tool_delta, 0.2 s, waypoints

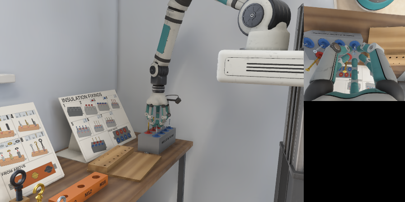R 34 291 1178, 0 100 0, -97 0 -25, 27, tips 0 -23 146, 22 -7 146, 12 17 146, -11 17 146, -21 -7 146. Base. Camera 432, 0 15 99, 100 -3 0

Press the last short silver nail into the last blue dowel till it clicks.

R497499459500500500521t500489500i511496500m508510500r492510500l490496500 B500500500
